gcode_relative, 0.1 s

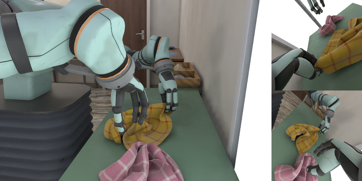R 418 -302 116, 0 1 -100, 43 90 1, 38, tips 13 14 104, 18 64 105, 4 64 105. L 491 -63 56, 0 0 -100, -47 88 0, 0, tips 14 -35 103, 18 -47 104, 4 -47 104. Base. Camera 489 -668 297, -15 95 -29, 99 15 -1

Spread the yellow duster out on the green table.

T1 G91 G1 X0.0 Y0.0 Z0.0 A0.0 B0.0 C0.0 S37.6
T2 G91 G1 X0.4 Y3.5 Z0.1 A0.0 B0.0 C1.0 S0.0
